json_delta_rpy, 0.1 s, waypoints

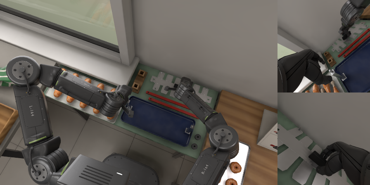R 649 -105 787, 0 0 -100, 100 0 0, 30, tips 13 18 105, 20 61 105, 5 61 105, -9 34 55, -18 32 50. L 431 106 952, 0 1 -100, -100 0 0, 25, tips 13 -13 105, 13 -65 106, 5 -36 62, -8 -33 55, -18 -33 50. Base. Camera 172 -74 1839, 32 15 -93, 39 -92 -2

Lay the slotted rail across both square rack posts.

{"right": {"position": {"x": -0.2, "y": 0.9, "z": -0.2}, "rotation": {"roll": 0.5, "pitch": 0.3, "yaw": 0.3}, "grip": 0.23, "thumb": {"thumb_x": 0.0, "thumb_y": 6.0, "thumb_z": 0.0}, "index": {"index_x": 0.0, "index_y": -5.0, "index_z": 0.0}, "middle": {"middle_x": 0.0, "middle_y": -5.0, "middle_z": 0.0}, "ring": {"ring_x": -0.1, "ring_y": -0.3, "ring_z": -0.7}, "little": {"little_x": 0.2, "little_y": 0.0, "little_z": 0.0}}, "left": {"position": {"x": 0.2, "y": -0.3, "z": -0.2}, "rotation": {"roll": -0.5, "pitch": 0.1, "yaw": -0.2}, "thumb": {"thumb_x": 0.1, "thumb_y": 0.5, "thumb_z": 0.0}, "index": {"index_x": 0.1, "index_y": 0.2, "index_z": 0.0}, "middle": {"middle_x": 0.0, "middle_y": -0.2, "middle_z": -0.3}, "ring": {"ring_x": 0.0, "ring_y": 0.0, "ring_z": 0.2}, "little": {"little_x": 0.0, "little_y": 0.2, "little_z": -0.2}}, "base": {"forward": -0.1, "left": -0.6, "turn_left": 0.0}}
